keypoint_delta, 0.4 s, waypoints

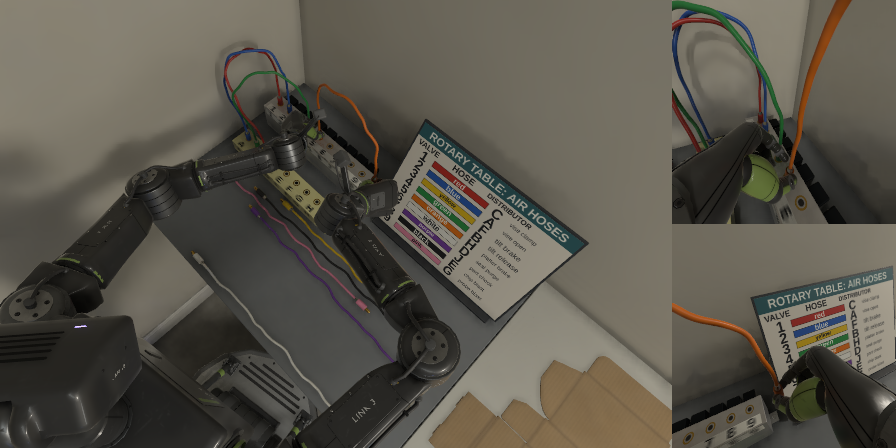R 100 851 495, -6 75 66, 100 1 8, 2, tips 15 35 124, 16 58 125, 7 46 62, -11 43 55, -22 42 50. L -40 910 688, 53 76 38, 57 1 -82, 9, tips 15 -29 124, 15 -64 125, 6 -43 73, -10 -40 62, -22 -39 56. Base. Camera 1034, 1 91 42, 100 -1 0

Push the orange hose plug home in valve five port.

R439519474506499500497499499t501518493i504482493m500499499r500501500l501500500 L419429419494510483493508493t500503500i500497500m500500501r500500504l501500502 B500500500
